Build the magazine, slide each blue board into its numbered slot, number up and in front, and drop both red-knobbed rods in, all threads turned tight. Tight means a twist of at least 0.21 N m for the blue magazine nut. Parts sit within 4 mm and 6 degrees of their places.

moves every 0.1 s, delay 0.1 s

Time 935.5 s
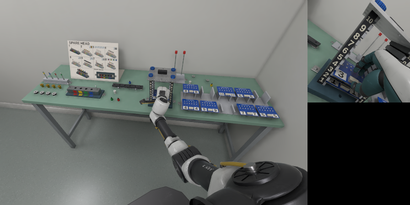C546 R514657418506584553510446584021t515529624i524564626m506565625r490540562l479539557e534624296 E472545

hold
Rr500500502l500500502
Rr500500501
hold
Rl501500501
hold
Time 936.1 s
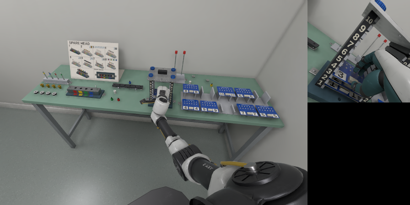C546 R515657419507584554510446583020t515529624i524565626m507565625r490540566l479539560e534624297 E472545

R501497499
Rl500500501
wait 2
R501498500
R501498502
R501498503
R501498503
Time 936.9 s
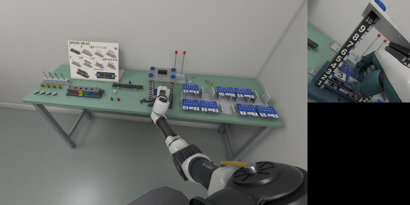C545 R515657419507584554510445583020t515529624i524565626m507565625r490540566l479538560e534624298 E472545

Rl499501501
hold
hold
hold
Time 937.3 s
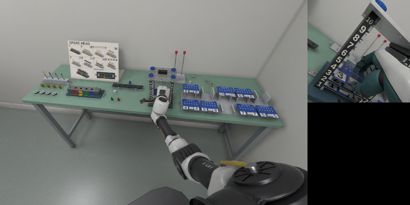C545 R515657420507584554510445583020t515529624i524565626m507565625r490540566l479539560e534623298 E472545

hold
R502498501
hold
R502498501
R502498501
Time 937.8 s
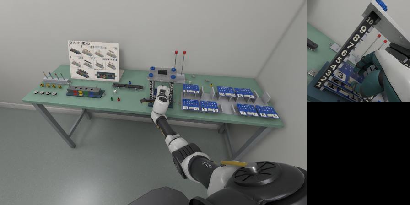C545 R515657420507584554510445583020t515529624i524565626m507565625r490540566l479539560e534623298 E472545

hold
hold
R502499500
hold
hold
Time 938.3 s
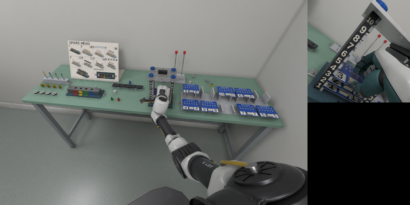C545 R515657420508584554510445583020t515529624i524565626m507565625r490540566l479539560e534623298 E472545

R502498494t500496500i500504500m500504500
R501498486499499501500
R499498473498499501500
R496497462498500501500
R495496461498500500500l500500499
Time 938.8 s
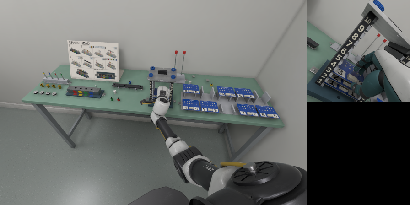C546 R515657413507585553510447584028t514525624i524568626m507568625r490540566l478539560e535628290 E472545

R498497466497500500500
R511497475495500501500
R525498482492500501500
R542497490489500501500
